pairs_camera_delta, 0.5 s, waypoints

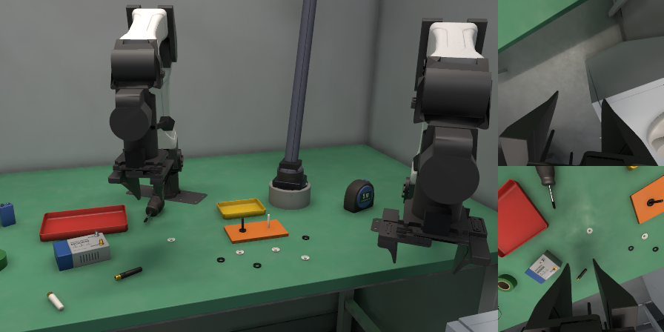R -183 52 882, -2 94 33, 100 3 -3, 40. L 245 131 660, -2 94 33, 94 13 -30, 75. Camera 443, 1 -95 -32

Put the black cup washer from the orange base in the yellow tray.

R: position x=+162 y=+7 z=+60 rotation rx=-2.4 ry=-15.6 rz=-7.1 grip=-10
